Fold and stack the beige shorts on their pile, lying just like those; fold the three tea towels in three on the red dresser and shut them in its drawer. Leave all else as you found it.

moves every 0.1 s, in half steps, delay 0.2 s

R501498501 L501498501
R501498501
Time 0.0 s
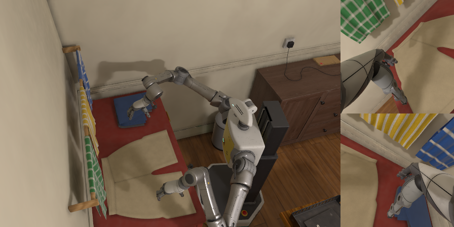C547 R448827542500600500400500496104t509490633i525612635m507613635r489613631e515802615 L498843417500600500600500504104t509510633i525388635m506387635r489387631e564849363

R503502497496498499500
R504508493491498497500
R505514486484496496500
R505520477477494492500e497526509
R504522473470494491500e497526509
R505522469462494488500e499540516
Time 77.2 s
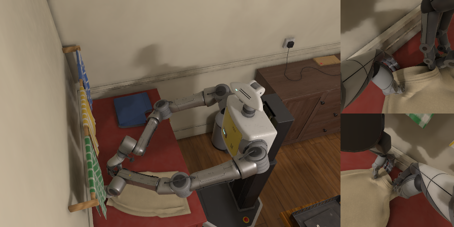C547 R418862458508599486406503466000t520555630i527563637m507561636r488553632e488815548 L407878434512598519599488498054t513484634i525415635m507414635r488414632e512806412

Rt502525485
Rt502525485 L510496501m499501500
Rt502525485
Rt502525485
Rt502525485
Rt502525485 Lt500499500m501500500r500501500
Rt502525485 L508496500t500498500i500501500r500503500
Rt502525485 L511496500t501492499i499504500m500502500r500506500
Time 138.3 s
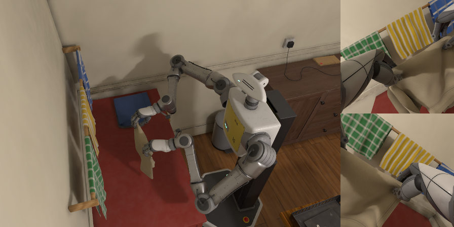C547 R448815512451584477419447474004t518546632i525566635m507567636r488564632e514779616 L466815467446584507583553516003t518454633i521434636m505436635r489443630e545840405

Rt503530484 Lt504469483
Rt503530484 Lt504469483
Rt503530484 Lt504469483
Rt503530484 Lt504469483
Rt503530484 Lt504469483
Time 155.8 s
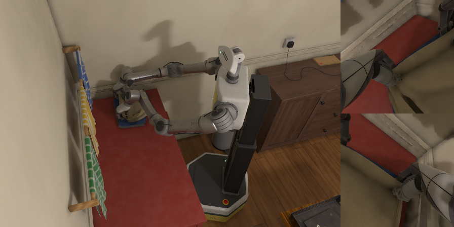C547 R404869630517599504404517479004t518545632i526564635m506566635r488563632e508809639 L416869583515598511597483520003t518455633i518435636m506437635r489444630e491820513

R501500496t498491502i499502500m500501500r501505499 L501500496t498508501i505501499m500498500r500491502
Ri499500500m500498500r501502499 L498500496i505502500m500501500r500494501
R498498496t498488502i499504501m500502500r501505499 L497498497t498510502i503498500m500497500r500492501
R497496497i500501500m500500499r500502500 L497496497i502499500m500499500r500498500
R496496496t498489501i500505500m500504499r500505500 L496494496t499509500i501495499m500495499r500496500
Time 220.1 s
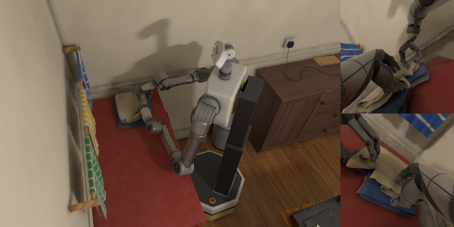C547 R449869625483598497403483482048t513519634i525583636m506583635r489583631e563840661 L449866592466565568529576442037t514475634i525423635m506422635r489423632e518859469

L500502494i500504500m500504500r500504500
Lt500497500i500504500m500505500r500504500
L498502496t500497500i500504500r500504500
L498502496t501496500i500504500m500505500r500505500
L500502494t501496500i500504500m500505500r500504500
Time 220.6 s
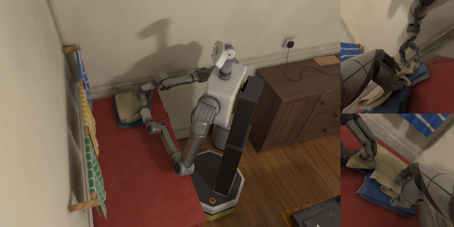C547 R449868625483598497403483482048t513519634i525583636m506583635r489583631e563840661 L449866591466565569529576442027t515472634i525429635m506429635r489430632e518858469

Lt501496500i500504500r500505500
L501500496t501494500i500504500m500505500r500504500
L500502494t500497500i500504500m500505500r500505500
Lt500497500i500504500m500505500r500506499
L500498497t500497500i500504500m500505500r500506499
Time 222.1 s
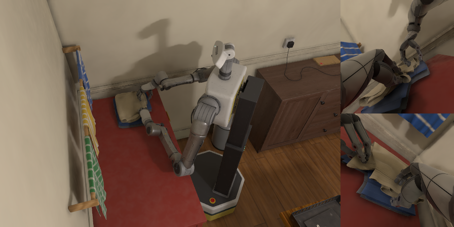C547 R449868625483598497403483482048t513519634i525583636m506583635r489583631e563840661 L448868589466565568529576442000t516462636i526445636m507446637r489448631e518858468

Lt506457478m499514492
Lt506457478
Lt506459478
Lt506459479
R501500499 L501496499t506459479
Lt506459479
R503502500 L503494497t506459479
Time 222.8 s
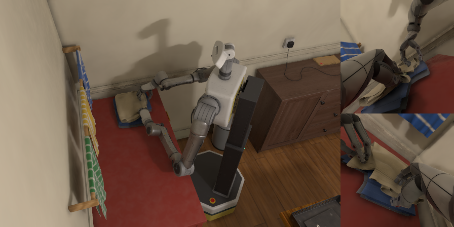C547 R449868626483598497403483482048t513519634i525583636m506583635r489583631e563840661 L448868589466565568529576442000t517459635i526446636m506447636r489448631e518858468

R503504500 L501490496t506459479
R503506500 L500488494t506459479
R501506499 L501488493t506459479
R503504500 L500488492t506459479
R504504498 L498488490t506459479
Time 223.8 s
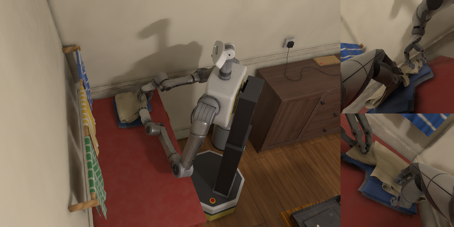C547 R450871626483598497403483482047t514520634i525583636m506583635r489583631e564841661 L447863586466565568529576442000t517459635i526446636m506446636r489448631e516856464

R516498501 L497492486t506459479
R516498501m500499500 L495494487t506459479
R513498501 L497496489t506459479
R510500501 L497496492t506459479
R507500501i500499500 L500498494t506459479
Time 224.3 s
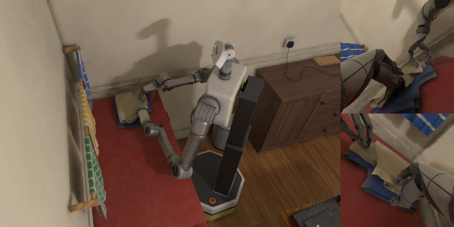C547 R453871626483598497403482482048t513519634i525583636m506583635r489583631e567841661 L446862583467565569529576442000t517459635i526446636m506446637r489448631e515854460

L501498496t506459479
R503498500 Lt506459479
Lt506459479
Lt506459479
Ri500499499 Lt506459478
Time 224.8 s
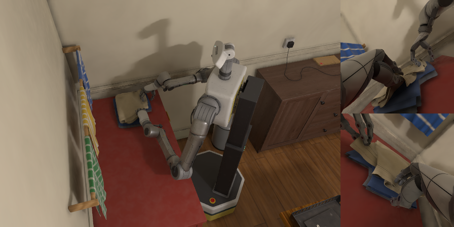C547 R454871627483598497403483482048t513519634i525583635m506583635r489583631e569841662 L445861582466565569529576442000t517459635i526446636m506446637r489448631e514854459

Lt506459478
L501500499t506459479
R503500500i500499500 L501504496t505459479
R503502500 L501508493t506459479
R506502500 L501510493t505459478
R506500500 L500512494t505459478
R510500501 L500512494t505459478
R513500501 L498514496t505459478
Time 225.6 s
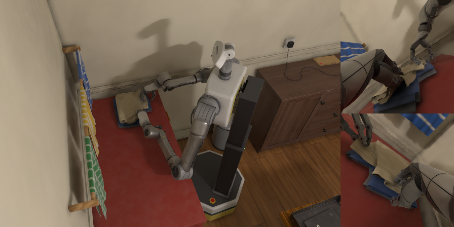C547 R455871627483598497403482482048t513519634i525583635m506583635r489583631e569841662 L445864581466565569529576442000t517459635i526446636m506446637r489448631e515854459

R516500501i500498501 L497514494t505459478
R517500502 L497514494t505459479
R518500504 L496512496t505459479
R518500504 L496510496t505459478
R514498503i500496499m500499500 L497506497t505459478
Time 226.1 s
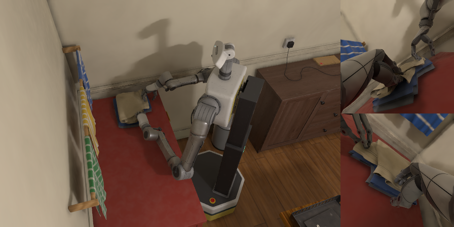C547 R458871627483598497403482482048t513519634i525584636m506583635r489583631e572842663 L444868580466565569529576442000t517459635i526446636m506446637r489448631e516854459

R510498501 L497506497t505459478
Lt505460478
Lt505460478
Rm500501500 Lt505460479
Lt505460479
Ri499498500 Lt505460479
R506500500 L501500499t504465483i494519491m500511493r500499500
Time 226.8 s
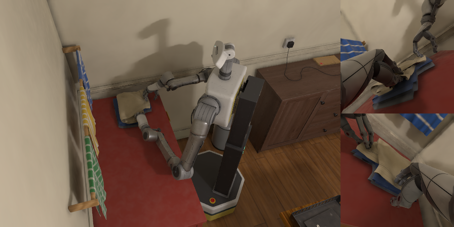C547 R460871628483598497403482482047t513519634i525582635m506582635r489583631e575842663 L443869579466564569528576442000t517459635i527446636m506446637r489447632e516855460

R507500501 L500498497t503478492i496511495m500506496
R507498501 L498496496t501495498i498499499m500498498r500495500
R508498500i500497499 L497494497t500498500i500496500m499499499r500497500
R508496500 L499492499t500499500i499497499m500497499r500494500
R507492501 L500492500i499500499r500498500
R504488501 L500492500t500502499i499497498m500495498r500495500
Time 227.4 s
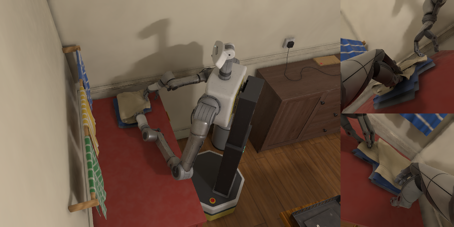C547 R461871628483598497403482482048t513519634i525583636m506583635r489583631e576842664 L442869579466565569529576442000t517458635i525442636m506443636r489444631e515854459

R503484500i500501500 L500492500t500501499i499498499m500498499r500499500
R506478500 L500494497t500503499i500496499m500495499r500497500
R508474500 L504496493501500501500m500498501r500497500
R513472498i500501501 L508496486t499506500i501496501m500495501r500494500
R517472497 L511496480t499503501i500498501m500498501r500496500
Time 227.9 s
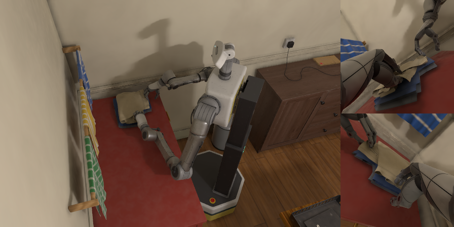C547 R462868628483598497403483482047t513519634i525581635m506583635r489583631e576841665 L441867579466565568529576442006t517460634i524438634m506438635r489439632e514854459

R521472495 L514496474t499506500i500496501m500496500r500495500
R527472495 L515496473t499507500i500493500m500494500r500493500
R534474496 L515494470t498510500i500490500m500490500r500490500
R540478496 L515490467
R541484495 L519484463
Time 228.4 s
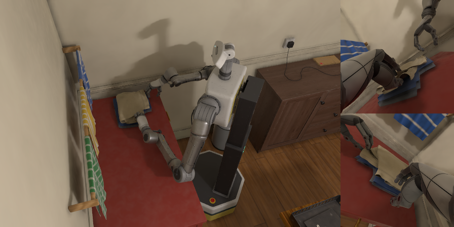C547 R467861628483598497403482482048t513519634i525582636m506583635r489583631e578839667 L444867573466564569528577442019t516467634i525432635m506432635r489431631e518853454

R542488493 L522480460
R541492492 L523474458
R537494494 L522468460
R524496495 L516478471
R511498497 L508490489
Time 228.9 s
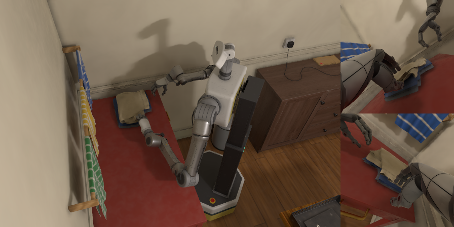C547 R478857626482598497403482483048t513519634i525582636m506583635r489583631e586839669 L449862563466564569528577442034t514474634i525424635m507424635r489424632e523848444

hold
hold
R508500500500500503500 L501498499500498500500
R516500498499500507500t500501500i500499500m500499500r500499500 L504494496501496501500m500499500r500499500
R527502495497498511500 L505490491503494503500t500501500i500499500
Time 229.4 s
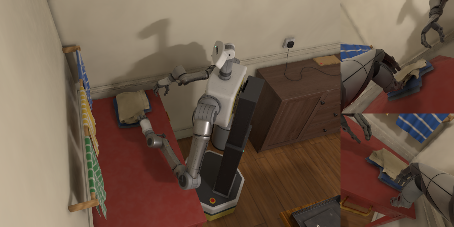C547 R481857626483598497403483482048t513519634i525582636m506583635r489583631e589839669 L451860560466564569528577442034t514475634i525424635m507424635r489424632e524846440

R537508496496498516500t500502500i500498500m500498500r500498500 L507488487503492503500
R547516495495498523500t500503500i500497500m500499500 L508484486503490503500t500503500i500497500m500498500r500498500
R554524490494496530500t501508499i500494499m500498500r500497500 L507476484504486504500t500501500i500499500m500499500r500499500
R558532486492496534500t500502500i500499500m500498500r500498500 L507470481506484506500t499504500i500497500m500497500r500496500
R558540486491496536500t500506499i500496499m500497499r500498500 L505468480504482507500t500501500i500499500m500499500r500499500
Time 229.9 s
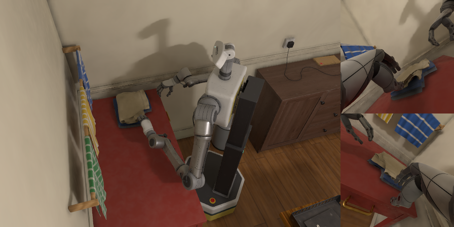C547 R488859625471595494406470482044t514521634i525580636m506581635r489582631e604842666 L452857557461562568531578446037t514476634i525423635m507423636r489422632e531848441

R555550483492496537500t500499500i500501500m500499500 L504464482504480507500t499504500i500496500m500496500r500496500
R550558479492496537500t500501500i500498500r500498500 L502460483507478507500t500501500i500499500m500499500r500500499
R546570478491496536500t500507499i500496499m500498500 L501456484509476508500t499504500i500496500m500496500r500496500
R542580476491496536500t500501500i500498500m500498500r500497500 L498452484509474508500t500501500i500499500m500499500r500499500
R536586477492496537500t500501500i500499500m500499500 L497448486509474508500t499504500i500497500m500496500r500496500
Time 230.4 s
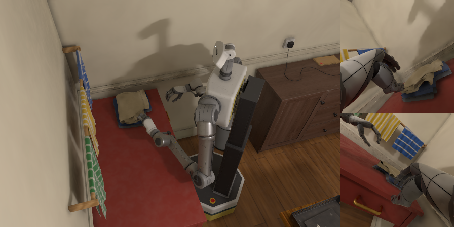C547 R501869620443581485422441482037t514525634i525577635m506579635r489579631e634845647 L452848552446556563535583455044t514479634i525419635m507419636r489419631e547854449

R524588475491496536500t500506499i500496500m500498500 L493444490509472508500t500501500i500499500m500500499r500499500
R504584476492496531500t500498501i500500501 L491442495509472508500t499504500i500496500m500497500r500496500e544524595
R487576476493498524500t500502500i500499500 L492444500509472508500t500500499i500499500m500499500r500499500e537520600
R477556481496498516500t499495501i500503500m500499500 L494458500507478507500t499504499i500496500m500496500r500496500e530512584
R474536486 L496472499506486506500t500501500i500499500m500499500r500499500e521506562
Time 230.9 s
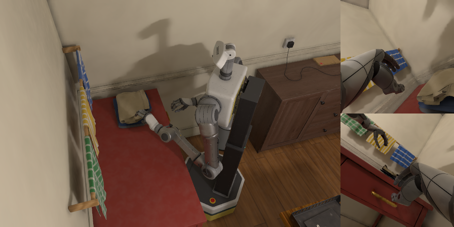C547 R507890614421556477446417485027t515531633i525572635m506576635r489576631e639850633 L450833548429547551538588471050t513482634i525416635m507417635r489415631e561861469

R476520491 L499482499504492504500t499504500i500496500m500496500r500496500
R481510493500500500500 L500490500t499506500i500494500m500494500r500494500
R491504497 Lt499509500i500491500m500490500r500491500
L501498499500498500500t498510500i500491500m500490500r500491500
hold
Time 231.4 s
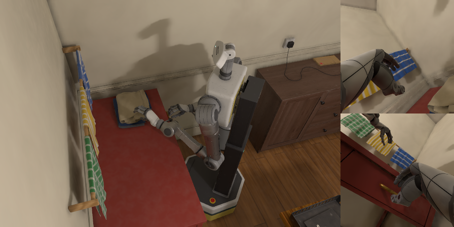C547 R501900611417550475452413486032t515527634i525575635m506575635r489576631e629856630 L448826548421542544537591480060t512487634i525411635m507411635r489410631e566863484

R501498499 L501498499i500497500
hold
R494502497 Lr500499500
R489506495t500501500m500499500r500499500
R486506495t500503500m500500501
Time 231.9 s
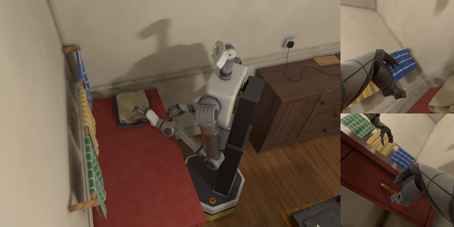C547 R500900610417550475452413486033t515527634i525575635m506575635r489576631e628856630 L448826548420543543537590480079t511497634i525402635m507401635r489401631e566863485

R486506495t501508499i500497500m500499500
R487506493t500501500i500499500m500499500r500499500
R489506495t500498500
R493504496
hold
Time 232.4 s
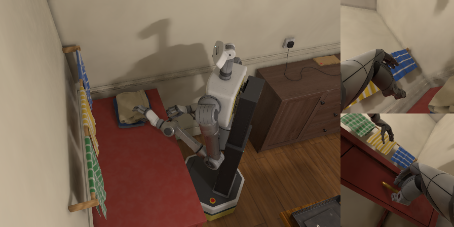C547 R496902609417550475452413486026t515532634i525573635m506574635r489575631e624858629 L448826548421543543537590480080t511497634i525402636m507401635r489401631e566863485

R501498499
Rt500501500m500499500r500498500
Rt500501500i500499500m500500501r500497500
Rt501509498i500496499m500498499
Rt500500501i500500501m500499500
Rt500501501i500498501m500497500
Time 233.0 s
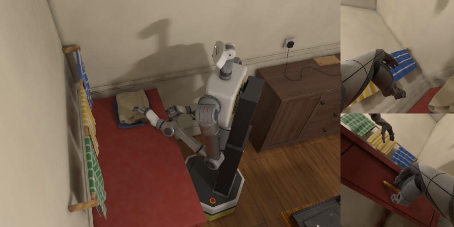C547 R495903609417550475452413486029t515528634i525574635m506573635r489573631e623858629 L448826548421543543537590480080t511497634i525402636m507401635r489401631e566863485

Rt500509498i499495499m500496499
Rt500501500i500498500m500499500r500499500
Rt500501500i500497500m500497500r500497500
Rt500502499i500498499m500499500r500494500
Rt501516495i499491497m500495498r500498500
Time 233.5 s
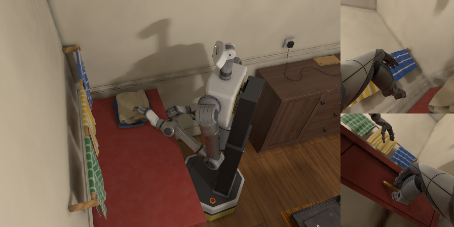C547 R495903609417550475452413486017t516536633i524569635m506570634r489571631e623858629 L448826548421543543537590480080t511497634i525402636m507401635r489401631e566863485

Rt500499500i500499500m500499500r500499500
Rt499494502i501500502m500497501r500499500
Rt499500500i501503501m500502501r500497500
Rt502518494i499492497m500496498r500498500
Rt504534486i498483493m500491496
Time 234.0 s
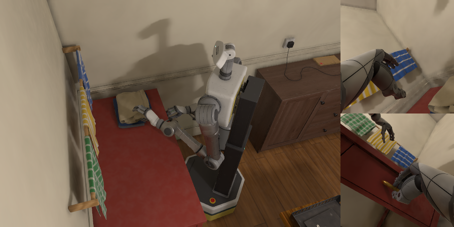C547 R495903609417550475452413486015t516535633i524566635m506567635r489567631e623858629 L448826548421543543537590480080t511497634i525402636m507401635r489401631e566863485

Rt499498501i500502501m500501501r500499500
Rt500509497i499496499m500500501r500498500
Rt502521491i498489496m500497499
Rt502525489m500494497
Rt503530486i498485494m500493497
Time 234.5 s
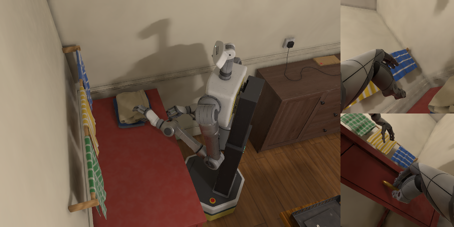C547 R496903609417550475452413486010t517538633i524564634m506565635r489564631e623858629 L448826548421543543537590480080t511497634i525402636m507401635r489401631e566863485

Rt503531485i498485493r500494498
Rt503532484i498483493m499492497
Rt504533484
Rt504533484i499483493
Rt504533484r500495498
Rt504534484
Rt503534483
Rt503534483
Rt503533483
Rt503533483
R503496500t503533483
R506496500t503533484
R513496501t503533484
R521496504t503533484
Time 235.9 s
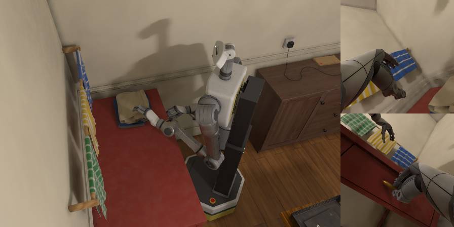C547 R496903609417550475452413486006t517540633i524562634m506562634r489563631e623858629 L448826548421543543537590480080t511497634i525402636m507401635r489401631e566863485

R530496506t503533484
R538498509t503533484
R544498512t503533484
R547496512t503533484
R548496513t503533484
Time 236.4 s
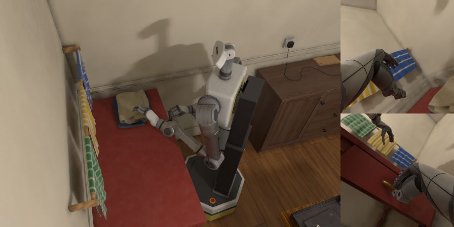C547 R501903611417550475452413486006t517540633i524562634m506563634r489563631e627856630 L448826548421543543537590480080t511497634i525402636m507401635r489401631e566863485

R551498513t503533484
R551498513t503533483
R551498513t503533483
R550496515t503533484
R550498515t503533484
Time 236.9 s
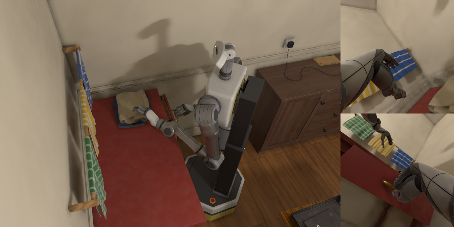C547 R513903614417550475452413486006t517540633i524562634m506563634r489563631e636852632 L448826548421543543537590480080t511497634i525402636m507401635r489401631e566863485

R550498515t503533484
R550498515t503533483
R550496515t502533483
R550498515t502533483
R550498515t502533483
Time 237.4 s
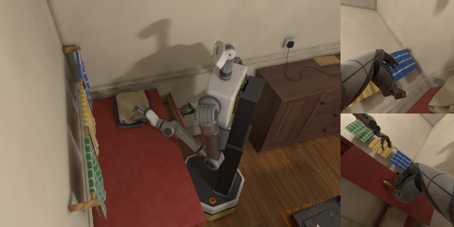C547 R525903618417550475452413486006t517540633i524562634m506563634r489563631e644847633 L448826548421543543537590480080t511497634i525402636m507401635r489401631e566863485

R550498515t502533484
R550498515t502533484
R546498513t502533484
R538498512t502533484
R533496509t502533484
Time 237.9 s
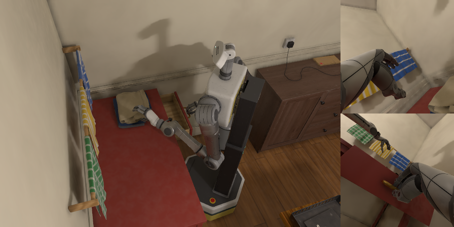C547 R537903621417550475452413486006t517540633i524562634m506563634r489563631e651842635 L448826548421543543537591480080t511497634i525402636m507401635r489401631e566863485

R526496508t502533484
R519498507t502533484
R513498504t502533484
Rt502533484
Rt502533484
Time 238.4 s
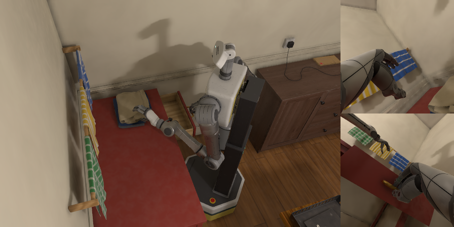C547 R543903623417550475452413486006t517540633i524562634m506563634r489563631e654839636 L448826548421543543537591480080t511497634i525402636m507401635r489401631e566863485

Rt502533484
Rt502533484i497482492
R506498503t502533484
R507498504t502533484i498482492
R511498505t502533484
R516498507t502533484
R521498507t502533484
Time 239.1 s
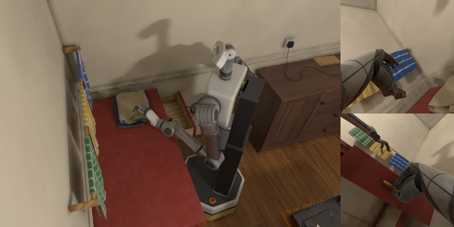C547 R543903623417550475453413486006t517540633i524562634m506563634r489563631e654839636 L448826548421543543537591480080t511497634i525402635m507401635r489401631e566863485

R524498507t501533484
R527498509t501533484
R530498509t501533484
R530498509t501533484
R530498509t501533484
